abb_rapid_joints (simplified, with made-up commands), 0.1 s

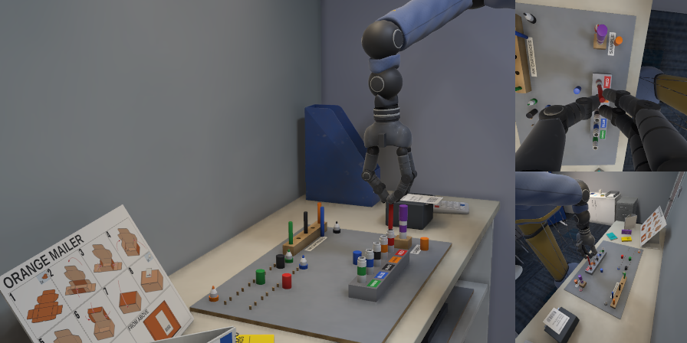R joints 101 64 -117 124 -75 -2 -14, 562 -391 185, -6 1 -100, -95 30 6, 0, tips 0 -12 176, 15 11 179, -15 7 176. Torso joints 888. Base. Camera 586 1161 603, 18 -96 -23, -98 -18 -3
MoveAbsJ [101.3,63.7,-116.9,124.3,-74.7,-2.4,-14.0], v10, fine, tool0;
g_MoveTo 0.0;
Set_thumb [0.0,-12.5,176.3];
Set_index [15.2,11.4,178.7];
Set_middle [-15.2,6.8,176.3];
Set_torso [887.7];
Set_base [0.0,0.0,0.0];

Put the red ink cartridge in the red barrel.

MoveAbsJ [101.0,63.7,-117.0,124.2,-74.5,-2.8,-14.2], v20, fine, tool0;
Set_thumb [0.0,-7.6,174.5];
Set_index [15.2,4.4,175.8];
Set_middle [-15.2,6.4,176.8];
